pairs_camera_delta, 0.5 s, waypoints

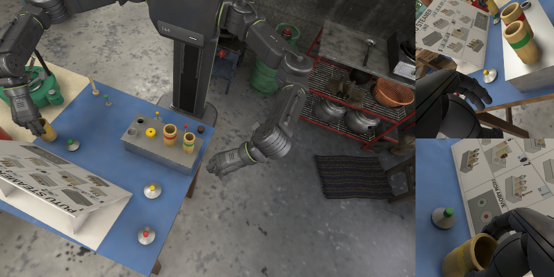R -563 -43 792, -14 52 85, 37 82 -44, 42, tips 13 10 105, 20 65 105, 5 66 105, -8 33 52, -17 33 47. L 40 92 723, -13 52 84, 98 -3 17, 32, tips 13 -17 105, 20 -62 105, 5 -62 105, -8 -34 56, -18 -33 50. Base. Camera 805, 14 -52 -84

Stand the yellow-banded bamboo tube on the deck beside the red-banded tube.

R: position x=+106 y=-24 z=-41 rotation rx=+0.1 ry=+0.0 rz=-0.1 grip=-15 thumb thumb_x=+1 thumb_y=+16 thumb_z=-2 index index_x=-1 index_y=-8 index_z=-1 middle middle_x=+0 middle_y=-8 middle_z=-2 ring ring_x=+0 ring_y=+0 ring_z=-3 little little_x=+0 little_y=+0 little_z=-3 | L: position x=+0 y=+0 z=+0 grip=-1 thumb thumb_x=+0 thumb_y=+0 thumb_z=+0 index index_x=+0 index_y=+0 index_z=+0 middle middle_x=+0 middle_y=+0 middle_z=+0 ring ring_x=+0 ring_y=+0 ring_z=+0 little little_x=+0 little_y=+0 little_z=+0 | base forward=+0 left=+0 turn_left=+0.0
